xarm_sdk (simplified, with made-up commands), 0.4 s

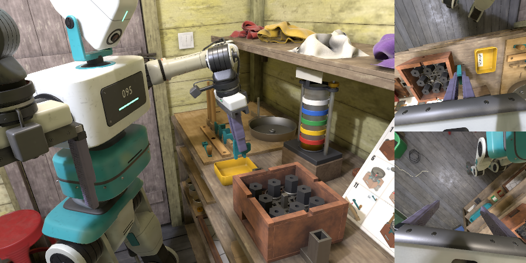R 240 -400 1137, 0 0 -100, 34 94 0, 128. L 428 103 1031, 17 10 -98, -52 85 0, 11. Base. Camera 557 -632 1403, -30 87 -40, 95 30 -7
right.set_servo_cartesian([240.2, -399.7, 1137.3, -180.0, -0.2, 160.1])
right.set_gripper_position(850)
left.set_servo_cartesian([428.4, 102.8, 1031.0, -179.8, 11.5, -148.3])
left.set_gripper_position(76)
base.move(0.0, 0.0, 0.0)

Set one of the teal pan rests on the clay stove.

right.set_servo_cartesian([240.2, -399.6, 1137.3, -180.1, -0.2, 160.1])
left.set_servo_cartesian([461.1, 10.5, 1024.4, -179.7, 12.3, -147.3])
left.set_gripper_position(0)
